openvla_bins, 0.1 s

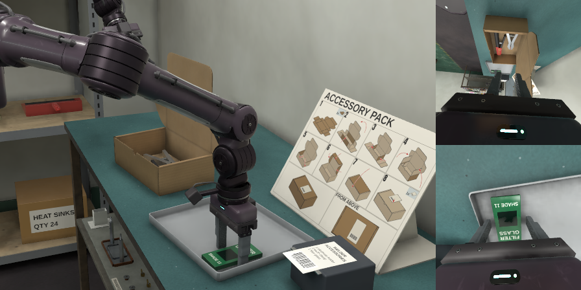R 30 220 1245, -1 94 35, -49 -31 81, 76. L -244 -236 1734, 40 87 -29, 83 -22 51, 30. Base. Camera 660, 1 -94 -35

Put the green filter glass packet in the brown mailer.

128 128 128 128 128 128 85 128 128 128 128 128 128 70 128 128 128
